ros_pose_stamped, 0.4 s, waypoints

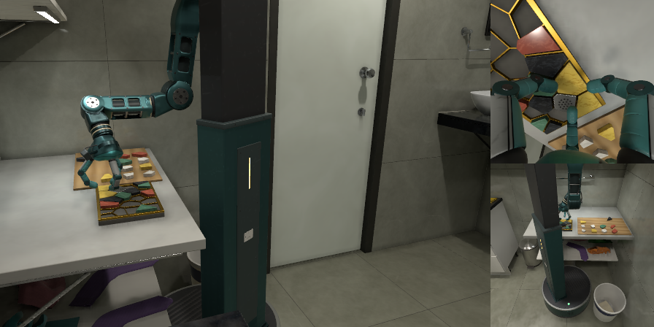R 141 296 45, -1 6 -100, 99 -11 -1, 49, tips 0 -33 137, 29 16 137, -28 16 137. Base. Camera -887 925 470, 59 -75 -29, -78 -62 1
pose: {position: {x: 0.1410, y: 0.2963, z: 0.0448}, orientation: {x: -0.744, y: -0.668, z: -0.018, w: 0.025}}
gripper: {position: 0.0490}
thumb: {thumb_x: 0.0000, thumb_y: -0.0329, thumb_z: 0.1374}
index: {index_x: 0.0285, index_y: 0.0165, index_z: 0.1370}
middle: {middle_x: -0.0282, middle_y: 0.0163, middle_z: 0.1371}
base: {forward: 0.0000, left: 0.0000, turn_left: 0.000}

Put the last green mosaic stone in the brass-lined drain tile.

pose: {position: {x: 0.1884, y: 0.2514, z: 0.0662}, orientation: {x: -0.584, y: -0.788, z: -0.190, w: 0.050}}
gripper: {position: 0.0499}
thumb: {thumb_x: 0.0000, thumb_y: -0.0333, thumb_z: 0.1377}
index: {index_x: 0.0290, index_y: 0.0162, index_z: 0.1374}
middle: {middle_x: -0.0286, middle_y: 0.0169, middle_z: 0.1375}
base: {forward: 0.0001, left: -0.0001, turn_left: 0.000}
